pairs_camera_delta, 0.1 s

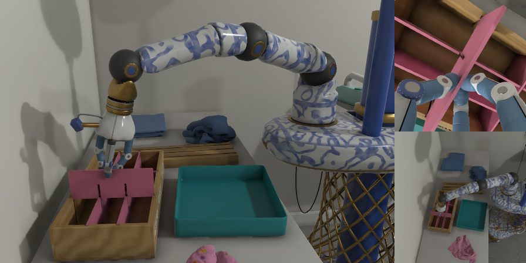R -210 93 831, -23 93 30, -5 -32 95, 0, tips 0 -10 146, 5 4 145, -5 4 145. Base. Camera 504, -1 -95 -32

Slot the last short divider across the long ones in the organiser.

position x=+0 y=+6 z=+2 grip=+41 thumb thumb_x=+0 thumb_y=+29 thumb_z=-21 index index_x=-35 index_y=-21 index_z=-35 middle middle_x=+33 middle_y=-20 middle_z=-35 | base forward=+0 left=+0 turn_left=+0.0
